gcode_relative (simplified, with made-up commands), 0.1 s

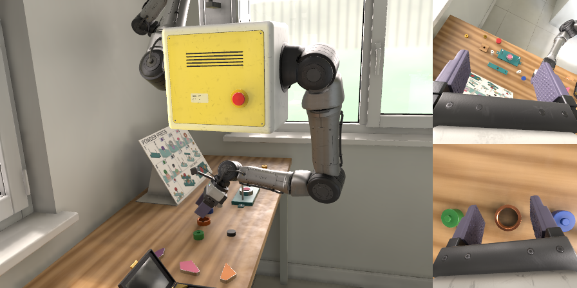R 143 175 59, -25 58 -77, 92 40 0, 68. L 419 360 615, 33 -75 -57, -91 -40 0, 94. Base. Camera -1009 -395 620, 89 39 -25, 39 -92 -4

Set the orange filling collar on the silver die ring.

T1 G91 G1 X-0.1 Y-0.9 Z-0.1
